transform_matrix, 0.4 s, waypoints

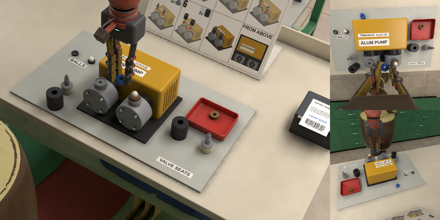R 486 -114 980, -1 -1 -100, 5 -100 1, 24. Camera -322 -680 1880, 61 33 -72, 55 -83 9
matrix: 0.999 0.053 -0.006 0.486 0.053 -0.999 -0.015 -0.114 -0.007 0.014 -1.000 0.980; gripper: 0.024

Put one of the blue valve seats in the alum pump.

matrix: 0.999 0.053 -0.007 0.483 0.053 -0.999 -0.001 -0.052 -0.007 0.000 -1.000 0.962; gripper: 0.015
